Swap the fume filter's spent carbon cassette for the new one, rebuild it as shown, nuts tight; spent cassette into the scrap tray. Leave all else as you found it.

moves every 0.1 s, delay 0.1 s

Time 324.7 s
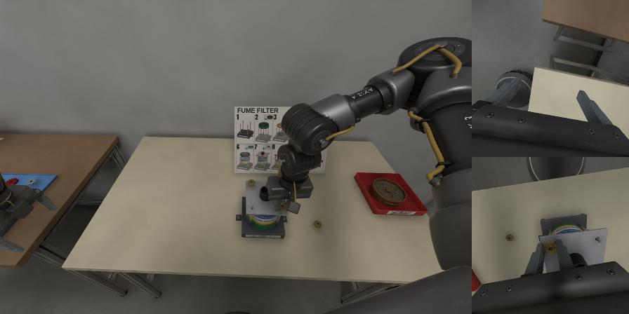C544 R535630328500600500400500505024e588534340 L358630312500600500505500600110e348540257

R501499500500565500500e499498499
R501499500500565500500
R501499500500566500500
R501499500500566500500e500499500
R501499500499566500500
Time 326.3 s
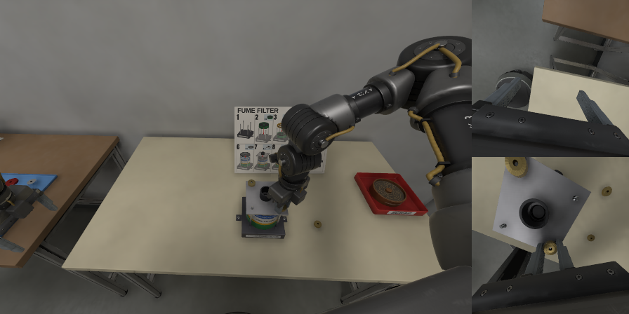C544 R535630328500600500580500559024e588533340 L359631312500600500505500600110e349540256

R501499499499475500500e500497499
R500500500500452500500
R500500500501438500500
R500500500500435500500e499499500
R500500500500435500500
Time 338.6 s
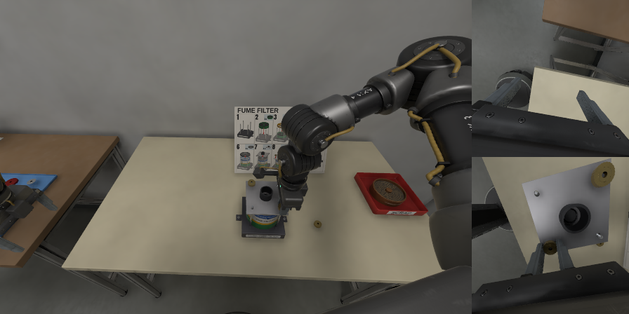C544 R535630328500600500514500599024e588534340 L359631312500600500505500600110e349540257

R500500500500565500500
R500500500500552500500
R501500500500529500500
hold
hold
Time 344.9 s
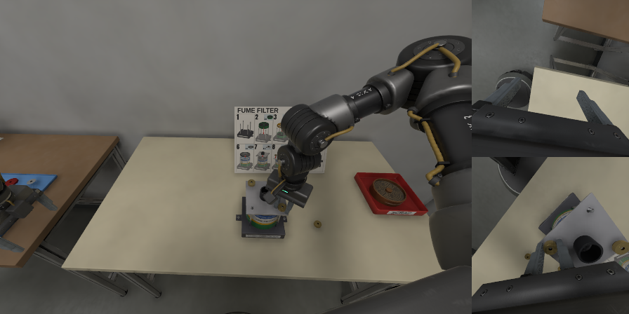C544 R535630328500600500424500565025e588533340 L359630312500600500505500600110e349540256

R501500500499567500500e498499499
R500500499500567500500
R500500500500568500500
R500500500500567500500
R500500500499566500500e500499500
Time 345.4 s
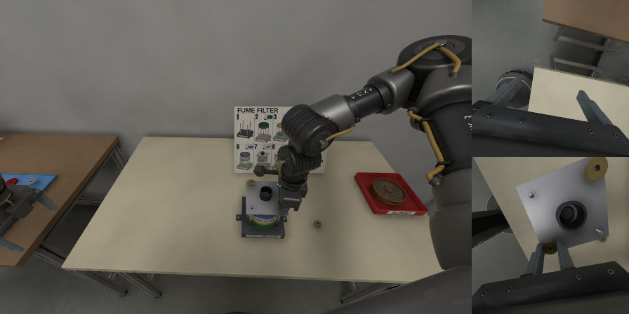C544 R535630328500600500524500597025e588533340 L359630312500600500505500600110e348540256

R500500500499554500500
R500500500500530500500
R500500500500511500500
hold
hold
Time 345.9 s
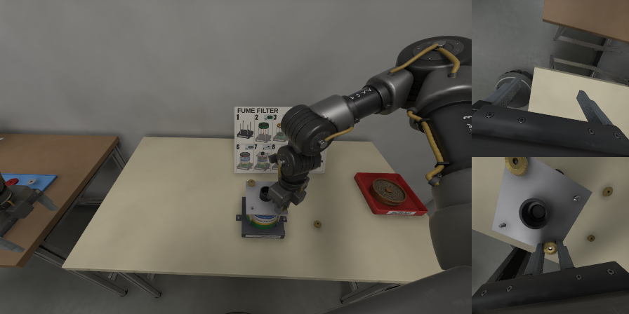C544 R535630328500600500580500560025e588534340 L359631312500600500505500600110e348540257

hold
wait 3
R500500500500501500513
hold
hold
hold
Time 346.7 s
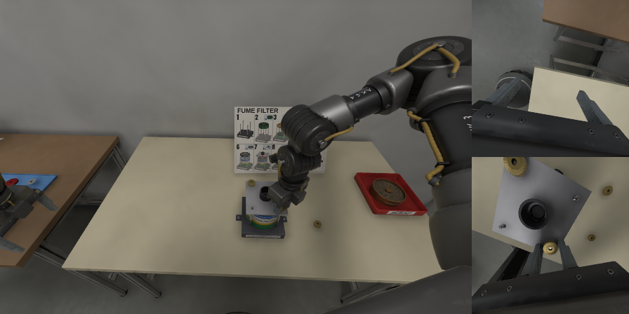C544 R535630328500600500581500559038e588534340 L359631312500600500505500600110e348540257

hold
hold
R500489500
R502477502500496500500
R509467513501478500500
R517468524500459500500
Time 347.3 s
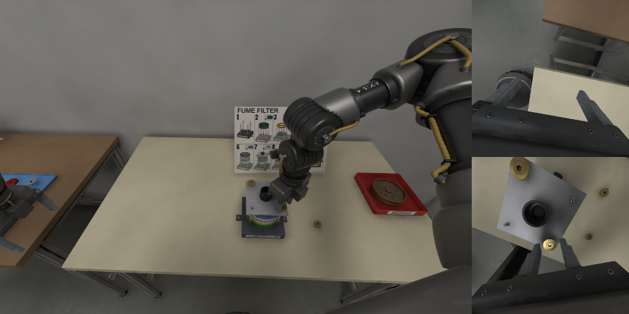C544 R535625328500600500578500562038e589531339 L359631312500600500505500600110e349540256

R525478536500448500500e530488484
R530491542500446500500e527495486
R531499546500446500500
R531501546500445500500
R531507545501444500500
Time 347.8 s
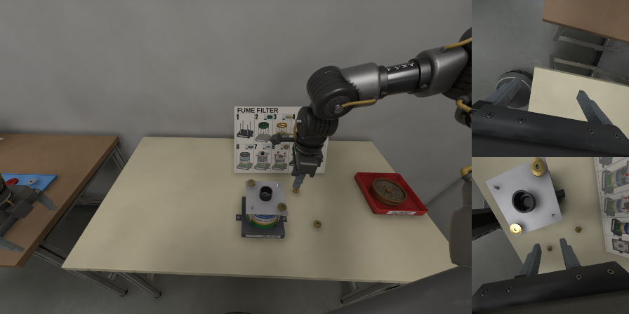C544 R548617347499600499504501600038e602525332 L358630312500600500505500600110e348540256

R530516544501443500500e505508500
R528529540501442499500
R523542534501440500500e498524508
R517553525501438500500e499537510
R511559517501438500500e499544510
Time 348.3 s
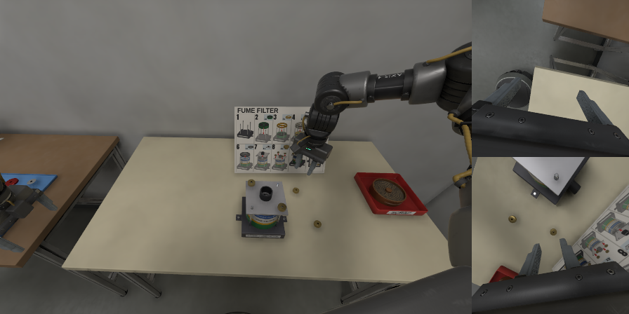C544 R561630366499600499420500560038e605532332 L359630312500600500505500600110e348540257

R507559510501441500500
R504555505501447500500e495538507
R502545502502456500500
R499533501501467500500
R499521500501479500500
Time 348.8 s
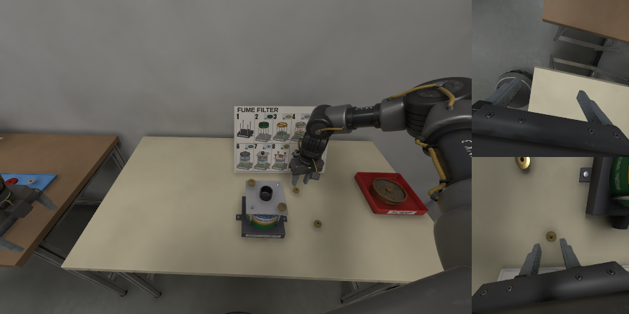C544 R564654370500600500403500476038e602550336 L358630312500600500505500600110e348540256

R499514500501488500500
R500510499500494501500e501510499
R500506500e503511499
R501504500500500500500
hold
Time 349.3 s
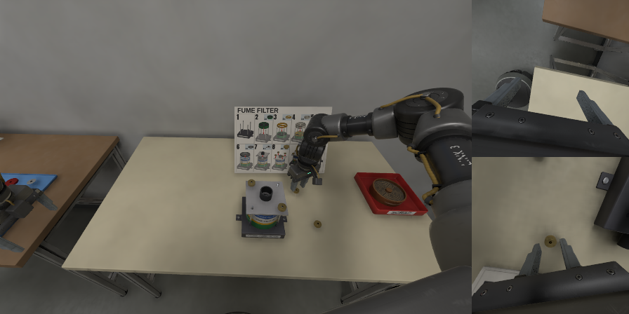C544 R564661370500600499408500461038e601555337 L359630312500600500505500600110e348540257

hold
hold
hold
hold
R500507499
R499513499
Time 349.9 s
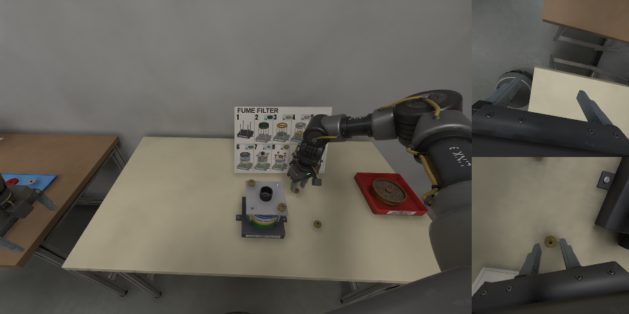C544 R564661370500600500408500461038e601556337 L359631312500600500505500600110e349540257

R499517499
R499514500
R500510499
hold
hold
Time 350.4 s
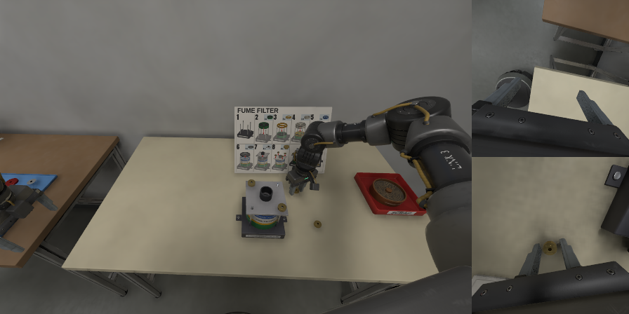C544 R564667370500600500408500461038e600560337 L359631312500600500505500600110e348540256

R500499500500500500478
hold
hold
hold
R500500500
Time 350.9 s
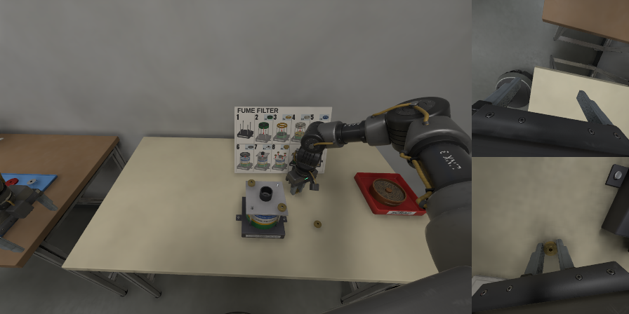C544 R564667370500600500408500461024e600560338 L359630312500600500505500600110e348540257

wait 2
R500491500
R500479500500497500500
R499463500500484501500
R499452498500468500500
R497444497500457500500
R495442495500453500500
